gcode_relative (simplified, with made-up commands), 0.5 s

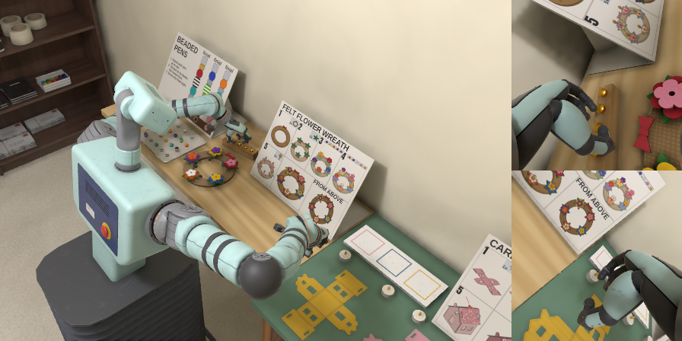R 424 -386 111, 1 0 -100, 99 10 1, 21, tips 13 16 91, 14 63 91, 5 37 62. L 606 205 49, 0 -1 -100, -77 64 0, 16, tips 14 -19 90, 14 -58 92, 5 -36 62. Base. Camera -312 -992 1253, 48 57 -66, 77 -64 0

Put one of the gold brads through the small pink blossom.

T1 G91 G1 X0.0 Y0.0 Z0.0 A0.0 B0.0 C0.0 S20.8
T2 G91 G1 X19.9 Y-15.7 Z0.5 A0.2 B0.4 C8.6 S15.1
T2 M100 (index) 0.3 -0.9 0.0
T2 M100 (middle) -0.2 0.1 2.4
